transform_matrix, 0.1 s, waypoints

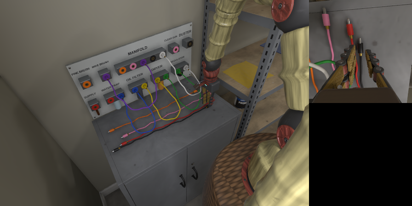R 574 -171 47, 7 -8 -100, -99 -12 -6, 23. Base. Camera -45 309 781, 71 -19 -68, -36 -93 -11
matrix: 0.112 -0.992 0.065 0.574 -0.990 -0.117 -0.075 -0.171 0.082 -0.056 -0.995 0.047; gripper: 0.023
base: 0.000 0.000 0.000

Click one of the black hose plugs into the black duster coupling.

matrix: 0.113 -0.992 0.059 0.575 -0.990 -0.117 -0.081 -0.192 0.087 -0.049 -0.995 0.054; gripper: 0.022
